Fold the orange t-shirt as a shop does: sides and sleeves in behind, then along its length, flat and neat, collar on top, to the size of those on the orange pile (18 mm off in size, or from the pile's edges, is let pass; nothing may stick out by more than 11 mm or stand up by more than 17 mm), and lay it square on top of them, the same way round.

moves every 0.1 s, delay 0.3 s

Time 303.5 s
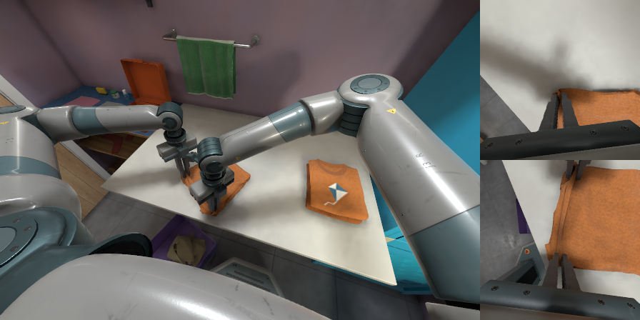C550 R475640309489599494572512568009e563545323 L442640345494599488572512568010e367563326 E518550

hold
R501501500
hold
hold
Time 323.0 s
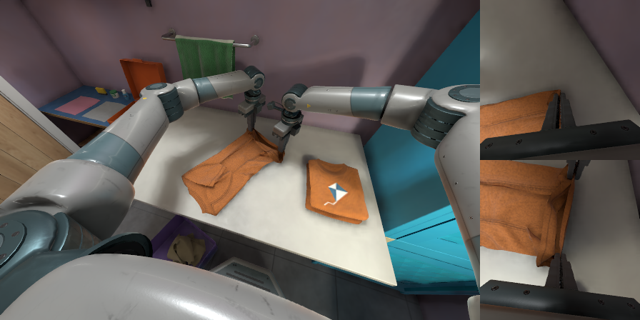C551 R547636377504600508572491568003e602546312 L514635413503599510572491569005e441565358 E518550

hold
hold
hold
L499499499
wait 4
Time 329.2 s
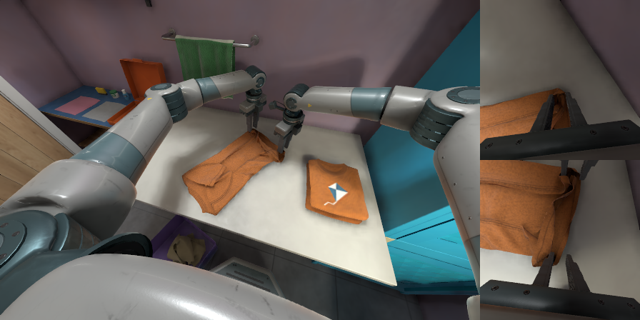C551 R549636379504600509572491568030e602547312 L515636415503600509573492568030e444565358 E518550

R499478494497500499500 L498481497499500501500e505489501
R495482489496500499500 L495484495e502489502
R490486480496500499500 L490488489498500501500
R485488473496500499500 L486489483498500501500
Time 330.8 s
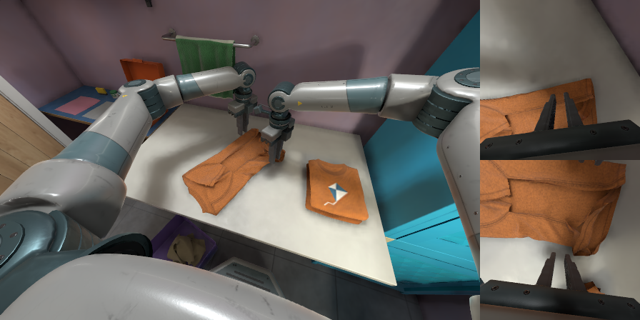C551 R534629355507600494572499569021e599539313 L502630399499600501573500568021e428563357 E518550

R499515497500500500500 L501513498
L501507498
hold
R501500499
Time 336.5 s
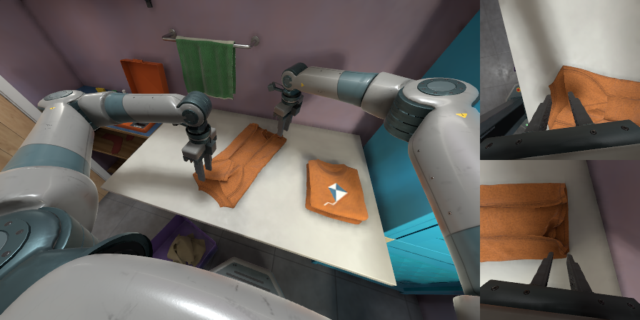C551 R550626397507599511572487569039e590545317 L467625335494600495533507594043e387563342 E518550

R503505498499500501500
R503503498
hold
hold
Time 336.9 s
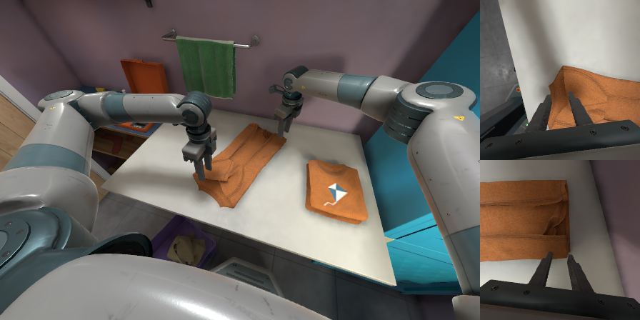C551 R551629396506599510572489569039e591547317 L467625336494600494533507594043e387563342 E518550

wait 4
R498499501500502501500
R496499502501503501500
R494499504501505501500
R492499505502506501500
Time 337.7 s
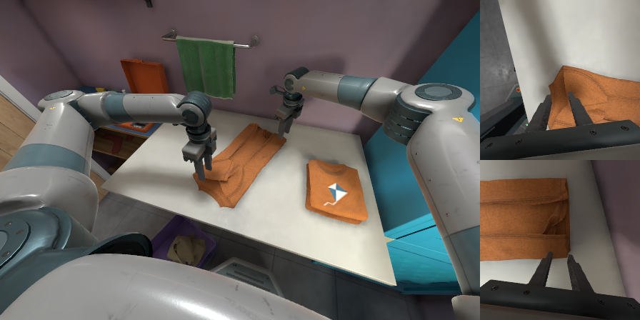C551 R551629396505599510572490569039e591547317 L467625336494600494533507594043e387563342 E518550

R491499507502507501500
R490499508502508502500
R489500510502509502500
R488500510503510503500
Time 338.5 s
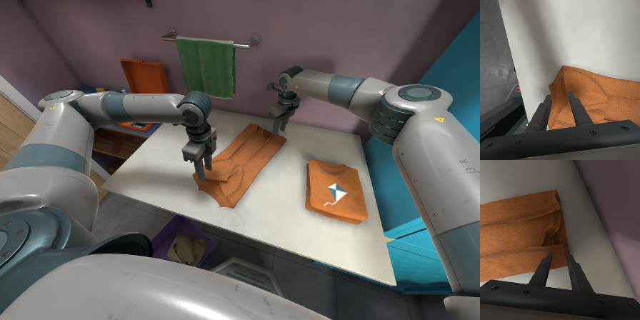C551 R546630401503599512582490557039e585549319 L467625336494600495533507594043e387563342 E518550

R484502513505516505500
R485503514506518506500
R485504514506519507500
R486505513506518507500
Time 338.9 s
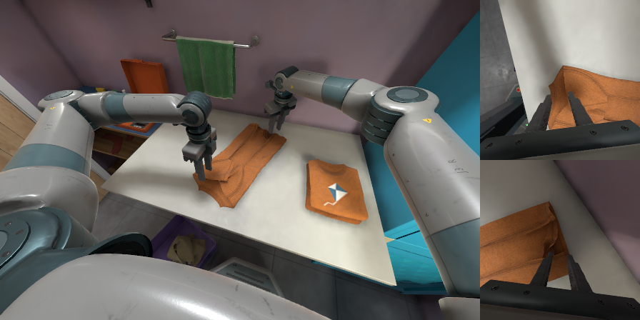C551 R541630405501599516590492543036e581550320 L467625336494600495533507594043e387563342 E518550

R490507509505515506500
R493509506503512504500
R496510503502509503500
R497511501500507502500
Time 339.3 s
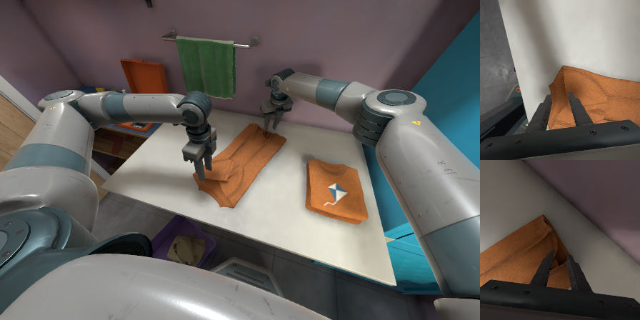C551 R536632410498598522597497524036e578552321 L467625336494600495533507594043e387563342 E518550

R498512500500505502500
R499512499500504501500
R500511499
R500510498
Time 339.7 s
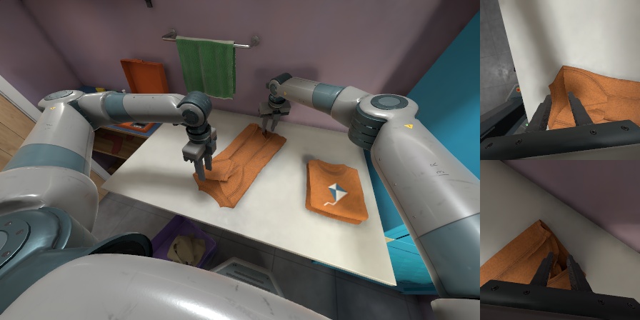C551 R535635412497597524599500514036e576555321 L467625336494600495533507594043e387563342 E518550

hold
R501503498
R501500499
hold
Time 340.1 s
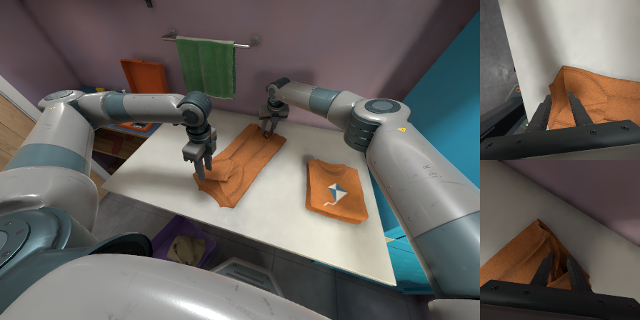C551 R534639412497597524599500511036e575557321 L467625336494600495533507594043e387563342 E518550

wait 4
R501498498
hold
hold
hold
R500498498500501500494
R499498498500501500488
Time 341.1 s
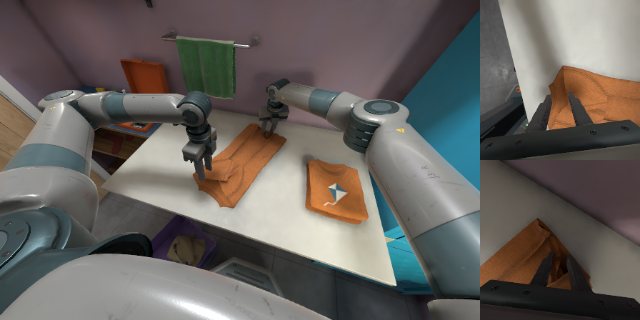C551 R535640412497597524599500511036e575558321 L467625336494600494533507594043e387563342 E518550

R498498498
R498499498500500500494
R498499498
R498499498500500500492
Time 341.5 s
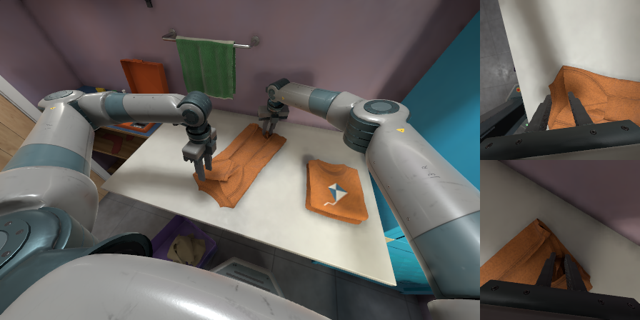C551 R534640412497597524599500510024e575558321 L467625336494600494533507594043e387563342 E518550

hold
R498499498501500500497
hold
R498498498501500501505
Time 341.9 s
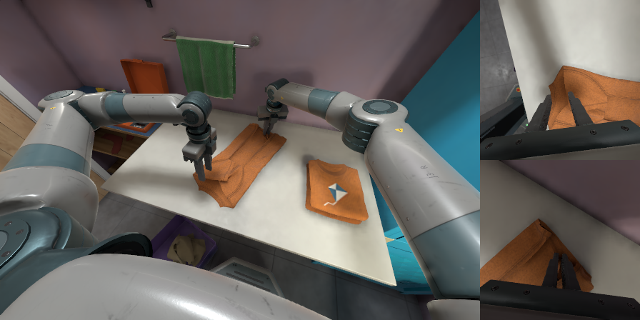C551 R534640412497597523599500510009e574558321 L467625336494600494533507594043e387563342 E518550

R499498498500500501500
hold
hold
R500499498500500500495
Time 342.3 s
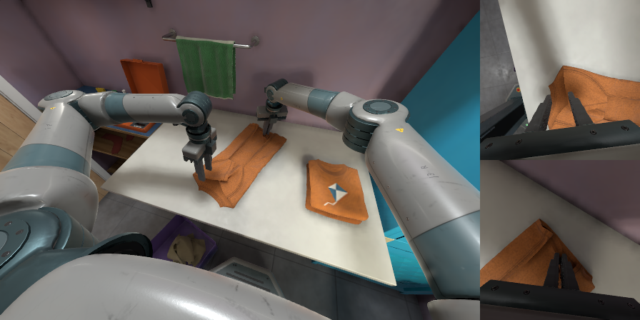C551 R533640412497597524599500511006e574558321 L467625336494600494533507594043e387563342 E518550

hold
hold
hold
hold
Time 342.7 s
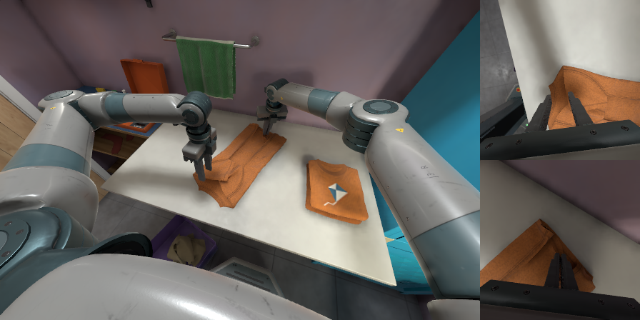C551 R533640411497597524599501511002e574558321 L467625336494600494533507594043e387563342 E518550

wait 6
R501498499500497499500
R502497500501494498500
R503496500501491497500
R504495501501489496500
R505495501501487496500
R505495501501485495500
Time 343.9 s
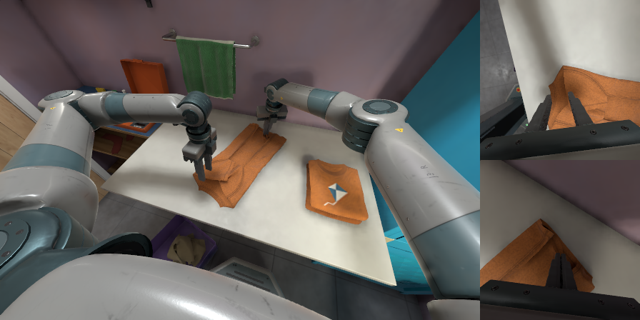C551 R533640412497597524599500513002e574558321 L467625336494600494533507594043e387563342 E518550

R505496502501484495500
R506496502501483494500
R507497503501483494500
R507497503502483494500
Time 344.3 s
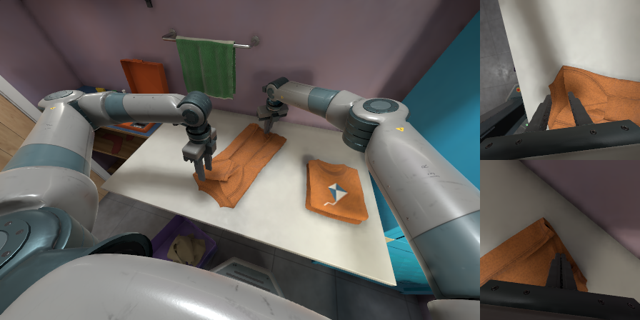C551 R534638412498597524597496526002e574557321 L467625336494600494533507594043e387563342 E518550

R507498503502483494500
R506499503502483495500
R506500503501485495500
R506500503501486495500
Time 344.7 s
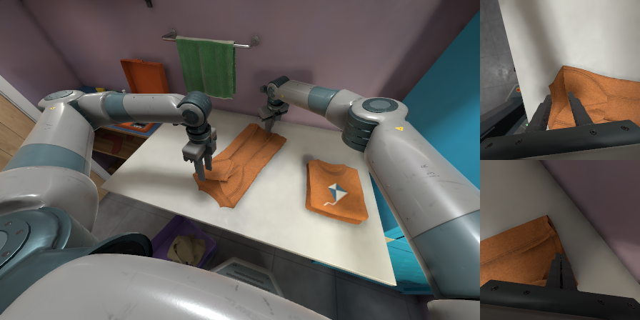C551 R536638414500597525590489543002e574557321 L467625336494600494533507594043e387563342 E518550

R506500503501487495500
R505500502501488496500
R505500502501490496500
R504500501501492497500
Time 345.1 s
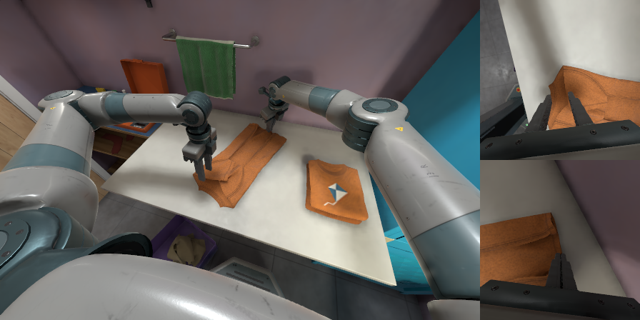C551 R538638415501596527581484557002e574557321 L467625336494600495533507594043e387563342 E518550

hold
hold
R501499499
hold
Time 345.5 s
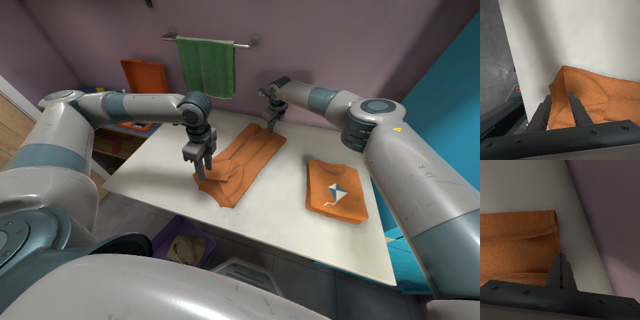C551 R539638416502596528572480566002e573557321 L467625336494600495533507594043e387563342 E518550

hold
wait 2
R500499497500500500513
R499500496500500500528
R498499495
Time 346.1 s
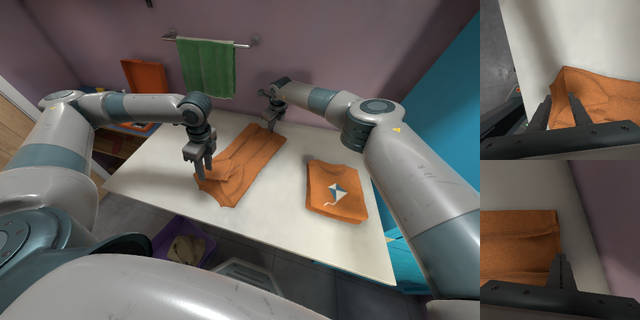C551 R539638417502596528571479567002e573558321 L467625336494600494533507594043e387563342 E518550

R498498495500501500500
R498494495500502501500
R499491496500504501500
R499488497500506501500
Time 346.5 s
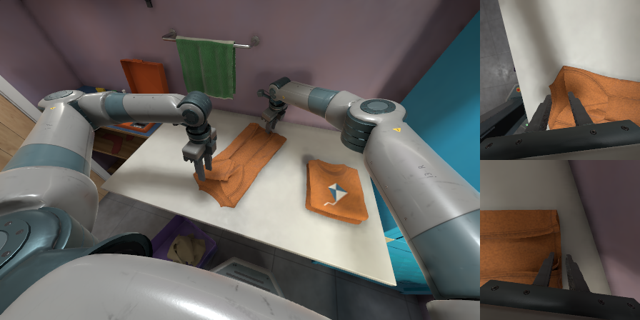C551 R539639416502596528571479567030e573557321 L467625336494600494533507594043e387563342 E518550

R499487497500508502503
R498485496500509502500
R498484495500511502500
R497483494500513502500e495488502
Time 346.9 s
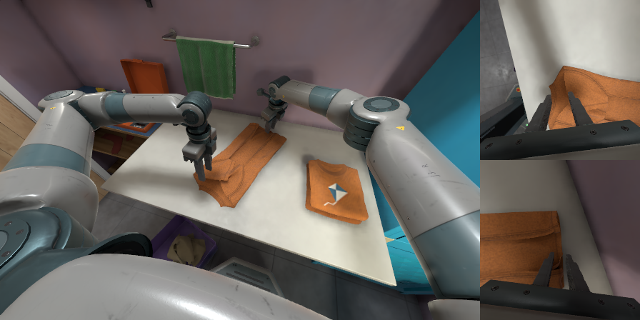C551 R538637415502596528573480565030e574556321 L467625336494600494533507594043e387563342 E518550

R495483493499515503500 Le500496501
R492483491499517504500
R489483490499518504503
R487484487499520504500
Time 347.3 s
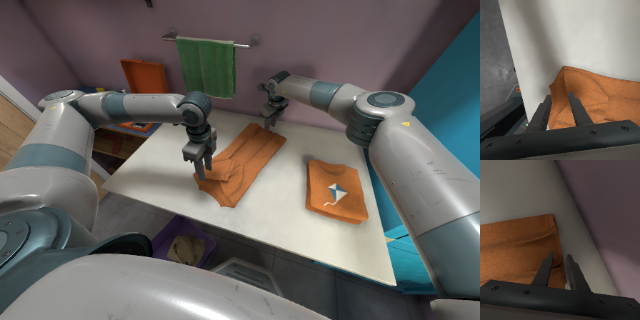C551 R537632415503596527580481556033e574553321 L467625336494600494533507594043e387563342 E518550

R485485485499521504500
R484487484499522504500
R484490484499523503503
R484492485499522503500
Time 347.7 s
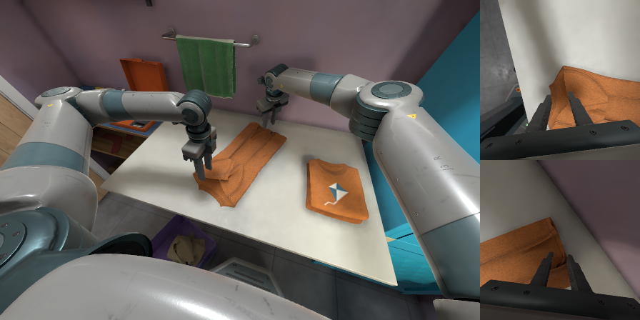C551 R534627412504597526590485540036e573548321 L467624336494600495533507594043e387561342 E518550

R484493485499522502500
R485494485499521502500
R485496485500521502500
R486497485500520502500
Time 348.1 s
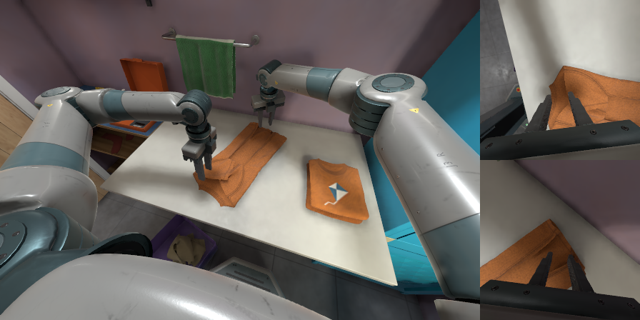C551 R529623408507597523598489517039e571544321 L467624336494600495533507594043e387561342 E518550

R487497486500519501503
R488497487500517501500
R490497488500515501500
R491498490500513500500
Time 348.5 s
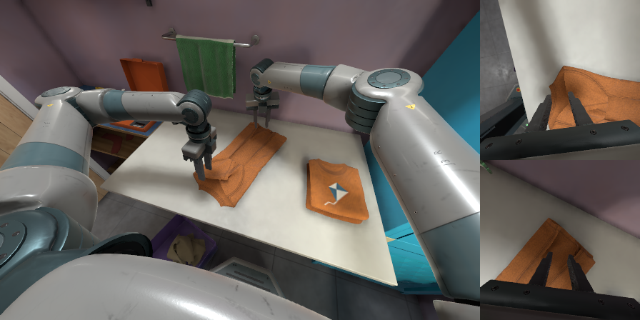C551 R524622403510597521599491494039e568542322 L467624336494600494533507594043e387561342 E518550

R492498491500511500500
hold
hold
hold
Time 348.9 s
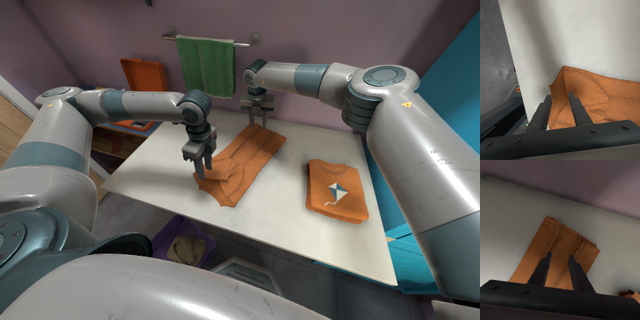C551 R521622400512597519597492477042e566541322 L467624336494600494533507594043e387561342 E518550

hold
hold
B504498501
B513494505
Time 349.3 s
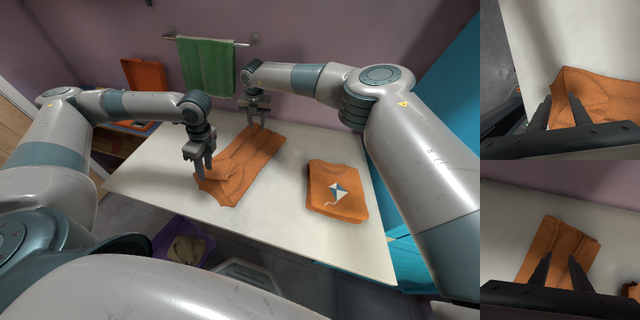C551 R519622399514597518595492471042e564541322 L467624336494600494533507594043e387561342 E518550

B524490509
B530488510
B527489508
B515493505
hold
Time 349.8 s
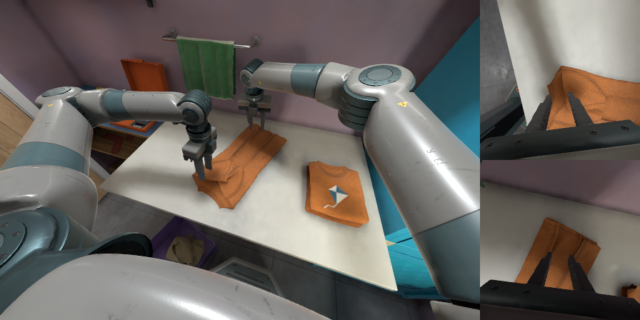C550 R520621400514597518595492471042e565541323 L467624336494600495533507594043e388561344 E518550

hold
hold
hold
hold
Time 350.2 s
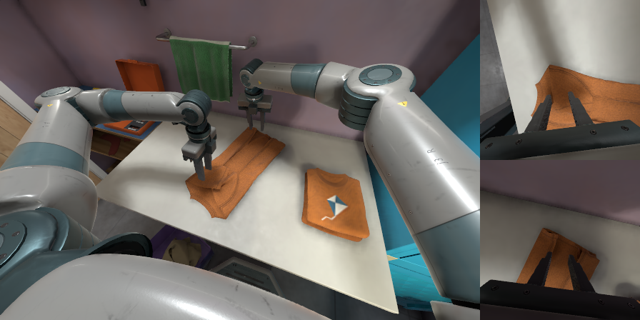C551 R519622398513598517595492471042e563541320 L466624335493600494533508594043e386560340 E518550

hold
hold
hold
hold
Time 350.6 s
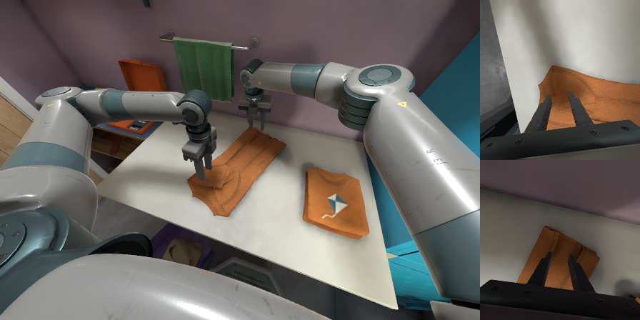C550 R519622399514597518595492471042e564541322 L467624336494600495533507594043e387561343 E518550

hold
hold
R502501496500503501500 L502499499500503500500
R502502494500505501500 L503499498500506499500
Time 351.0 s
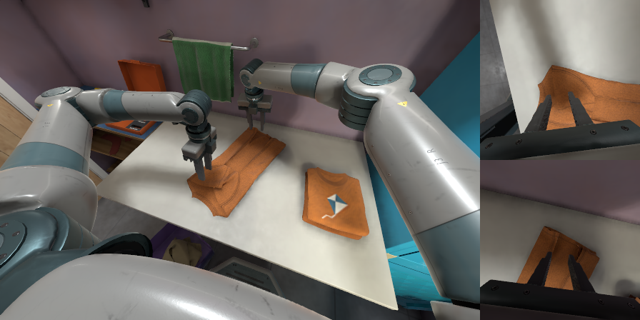C550 R519622399514597518595492471042e564541322 L467624336494600495533507594043e387561342 E518550

R503504492500507502500 L504499498500510499500
R504505491500508502500 L505499497500512499500
R505506491500509503500 L505499497500513499500
R505507491500509503500 L505499497500514499500
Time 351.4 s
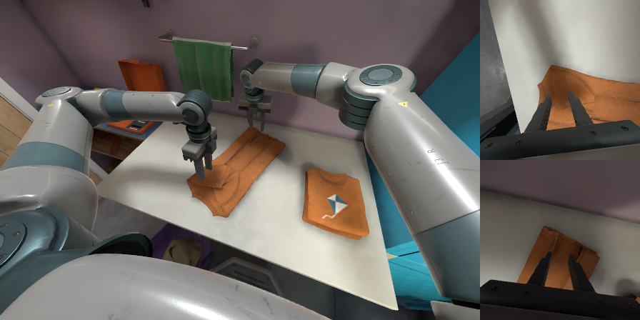C551 R519622398513598518595493469042e565541322 L467624336494600495535507593043e387561342 E518550

R504508491500509503500 L506499498500516498500
R504508491500509502500 L506499498500517498500
R505508492500509502500 L507499497499518498500
R505509493499509502500 L507499497499519498500
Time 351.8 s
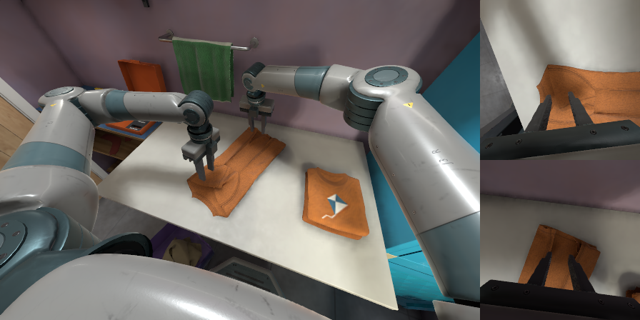C551 R521624396512598516592495461042e567542322 L468624335494600495548507588043e388561343 E518550

R505510494499508502500 L508499497500520498500
R504511494499508502500 L508499497500520498500
R504512495500508502500 L509499497500521498500
R504513496500507502500 L509499496500521498500
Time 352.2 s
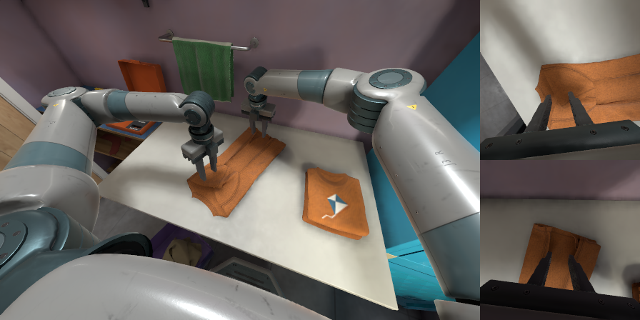C551 R522627394512598515588497452042e570543321 L470624335496600495564506577043e389561344 E518550

R504515497500507502500 L509499497500522498500
R505516498500506502500 L509499496501522498500
R505516499500505502500 L509499497501522498500
R506515500500505501500 L509499496501523499500
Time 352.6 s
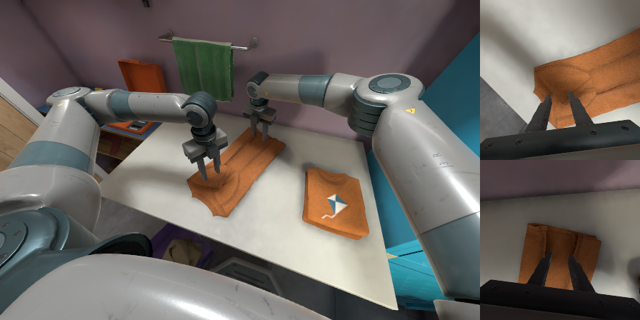C551 R523631393511599513583498444042e571545321 L473624334497600496579505561043e391562345 E518550

R506510502 L510500496501523499500
R507506504 L511501496501524499500
R508502506 L511502496501524499500
R509501508 L511503496501525498500e509499504
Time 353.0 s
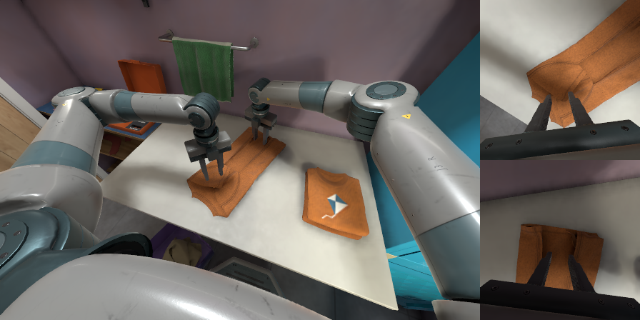C551 R524636393510599512580500439042e572549321 L475624333498600497592503540043e393562346 E518550

R511499510501500500500 L511504496501524499500e509499505
R512499511 L510504496501523499500e508501504
R513499512 L509504496501520499500
R514499513501500499500 L508504496500518499500
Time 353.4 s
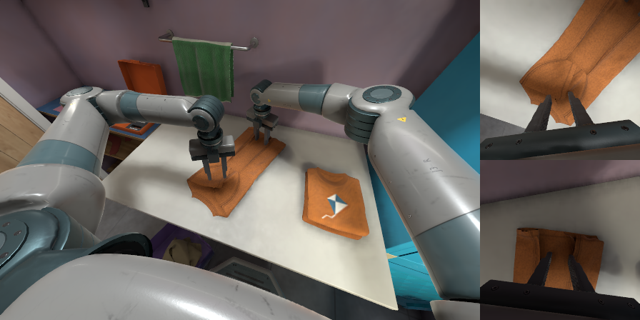C551 R526638395510599512578500438042e572550322 L479625332499600499599502514043e397563347 E518550

R514499513 L506505497500515499500
R513498513502500499500 L504505498500512500500
R514499513502500499500 L503505498500509500500
R514498513502500499500 L502505498501508500500
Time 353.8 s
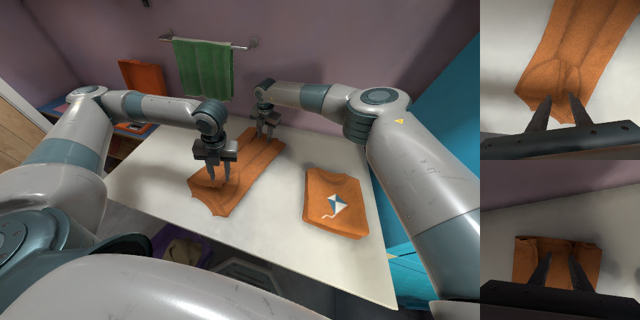C551 R530638399510599513578500438042e571552322 L481627332500600500600500491043e399563349 E518550

R514499512502500499500 L502506498501507500500
R512499511502500499500 L501506499500506500500
R509499508502500499500 L501507499500505500500
R507498506 L501507499500505500500
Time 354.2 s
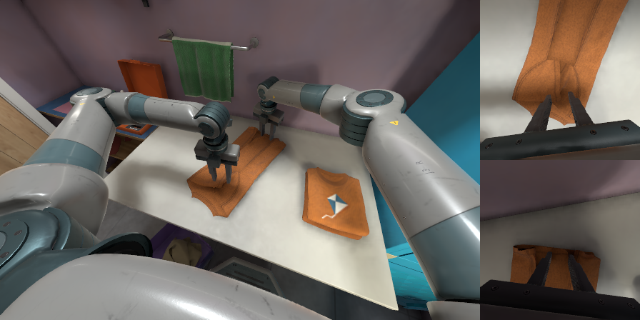C551 R534638403511598514578500438042e569553322 L482628331500600500598500479043e400564349 E518550

R504497503501500499500 L501507499500505500500
R502495501502500499500 L501507499500504500500
R500493500 L501506499500503500500
R499491500502500499500 L501506498500502500500
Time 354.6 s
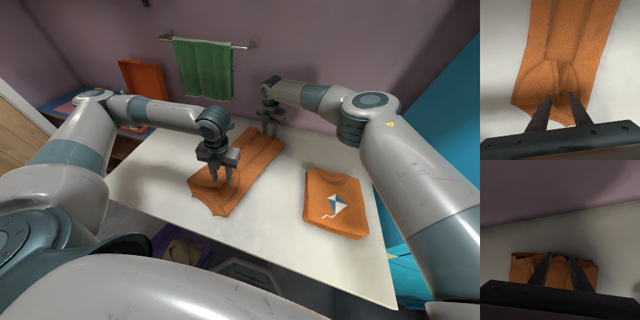C551 R537638407512598516578500438042e568554322 L483631331500600500596500473043e400566349 E518550

R498489500501500499500 L501506498500502500500
R497487500501500499500 L501506499
R496486501501500499500 L501506499
R496485501 L501505499501501500500
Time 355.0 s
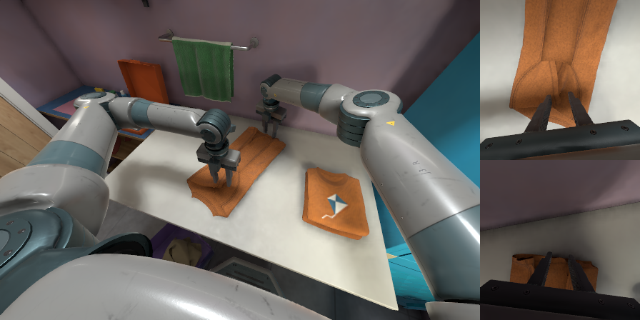C551 R538637408513598517578500438042e568553322 L483633331500600500595500469043e400567349 E518550

R496486501501500499500 L501504499
R497487500 L501503499
R498490499 L501502499
hold
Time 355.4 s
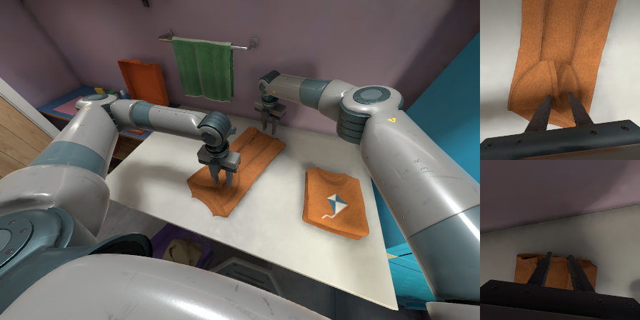C551 R536633408514597518578500438042e567551322 L483635331500600500595500468043e400568348 E518550

hold
hold
hold
R498498499 L499499499500500500496
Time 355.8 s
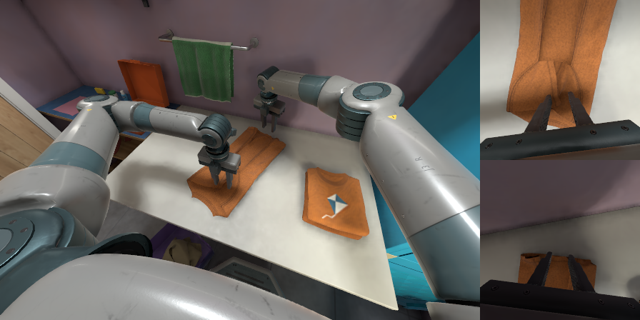C551 R536630409515597519578500438042e566549322 L483636331500600500594500467043e401569348 E518550

R496498498 L498499499500500500492
R493497498 L498499500
R491497497 L498499500500500500495
R489496496500499499500 L498499500
R488497496 L498499500500500500496
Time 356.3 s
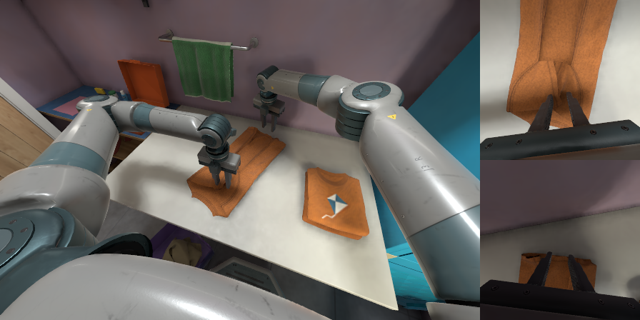C551 R535630409515597519578500438042e565549322 L483637331500600500594500467035e400569348 E518550

R487497495 L498499500
R486497495500499499500 L498499500500500500496
R485498494 L498499500
R485498493499498499500 L498499500500500500494
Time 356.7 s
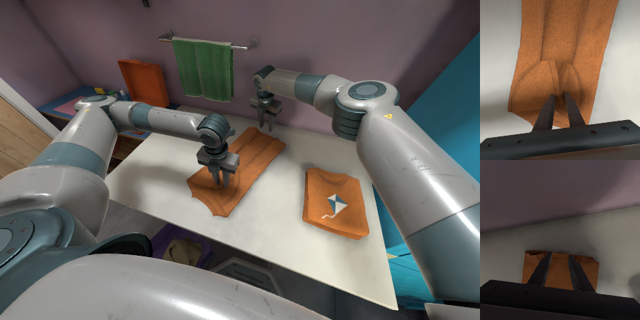C551 R532629408515597519579499439042e563549322 L482637331500600500594500467026e399569348 E518550

R484499493499498499500 L498499499
R483499492499497499500 L498499499500500500496
R483502491499497499500 L498499499
R483504490499496498500 L497499500500500500497
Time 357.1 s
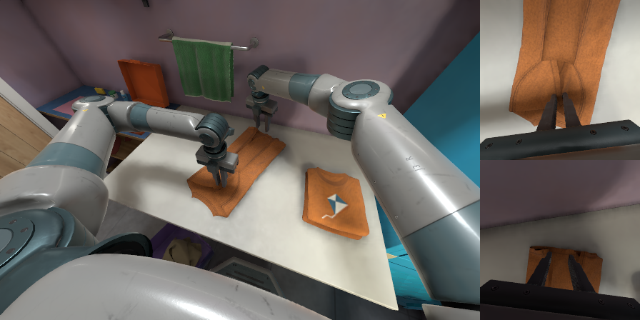C551 R527629407516597518579498439042e560548322 L481637332500600500594500467016e398569347 E518550

R484506490499496498500
R486508490499495498500 L497499500500500500497
R490508492499496499500 L498499500
R494509494 L498499500
